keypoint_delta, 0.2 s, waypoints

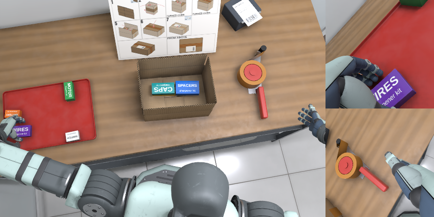R 447 1000 250, -81 36 46, 54 77 34, 24, tips 46 87 62, 22 120 82, 4 127 88, -15 121 82. L -551 1195 228, 16 99 -5, 7 -6 -100, 60, tips 12 -3 105, 18 -76 105, 3 -76 105, -10 -77 102. Base. Camera 1222, 1 97 26, 100 -1 0

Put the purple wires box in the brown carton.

R500500500498496498503503501t500500500i500499501m500502497r500500500 L500509500500499495499499504t500500500i500500500m500500500r500500500 B500500500
